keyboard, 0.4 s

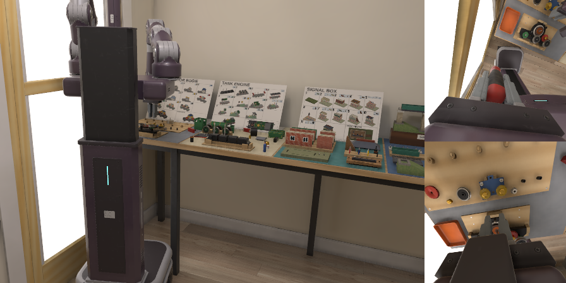R -325 422 2108, 0 100 0, 93 0 -37, 18. L -602 149 1945, 0 100 -1, 98 0 -22, 30. Base. Camera 507, 1 26 97, 100 -3 0

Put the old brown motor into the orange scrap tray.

R> a25 f5 s50 L> a1 x9
